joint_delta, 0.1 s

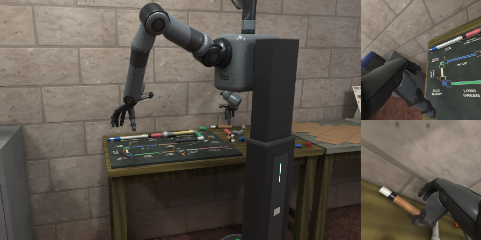R joints 83 61 -132 99 -158 59 -37, 513 -389 66, 18 -16 -97, 75 -61 24, 54, tips 17 11 124, 27 82 125, 6 82 125, -13 40 66. L joints 21 120 -79 121 -31 -12 139, 386 452 180, 0 1 -100, -99 -13 0, 96, tips 17 13 122, 29 -106 123, 6 -107 125, -18 -107 121. Torso joints 783. Base. Camera -895 1116 543, 77 -60 -23, -61 -79 0

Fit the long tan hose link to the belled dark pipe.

R473476509452499481502490t500505500i500495500m500495500r500500500 L498499502500504499496500
